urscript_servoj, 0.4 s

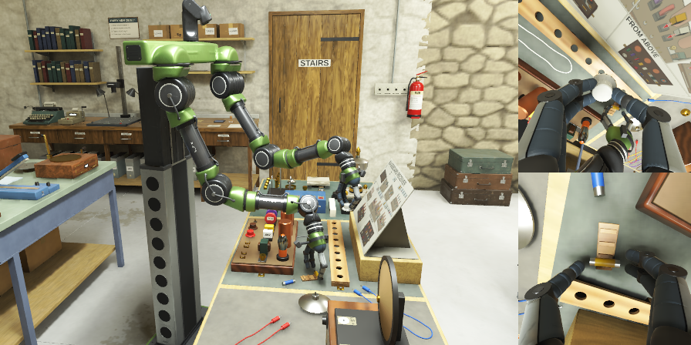R joints -14 15 72 -38 -70 -109, 590 -162 38, 0 0 -100, -65 76 0, 58, tips 0 -38 145, 12 37 147, -12 37 147. L joints -14 30 82 17 -75 155, 671 43 230, 0 0 -100, 77 -64 0, 18, tips 0 17 143, 12 -19 145, -12 -18 145. Torso joints 729. Base. Camera 845 -1455 801, -33 90 -29, 94 34 -1
servoj([-0.2400, 0.2647, 1.2490, -0.6571, -1.2247, -1.9056]) # right
rq_move(139) # right
set_thumb([0.000, -0.038, 0.145]) # right
set_index([0.012, 0.037, 0.147]) # right
set_middle([-0.012, 0.037, 0.147]) # right
servoj([-0.2450, 0.5154, 1.4326, 0.2884, -1.3096, 2.7116]) # left
rq_move(219) # left
set_thumb([0.000, 0.017, 0.143]) # left
set_index([0.012, -0.019, 0.145]) # left
set_middle([-0.012, -0.018, 0.145]) # left
set_torso([0.729])
set_base([0.000, 0.000, 0.0000])

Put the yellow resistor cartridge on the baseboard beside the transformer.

servoj([-0.2390, 0.2720, 1.1937, -0.6683, -1.1847, -1.8744]) # right
rq_move(193) # right
set_thumb([0.000, -0.023, 0.145]) # right
set_index([0.012, 0.023, 0.147]) # right
set_middle([-0.012, 0.023, 0.147]) # right
rq_move(248) # left
set_thumb([0.000, -0.006, 0.133]) # left
set_index([0.012, 0.004, 0.136]) # left
set_middle([-0.012, 0.003, 0.136]) # left
set_base([0.000, 0.000, 0.0002])
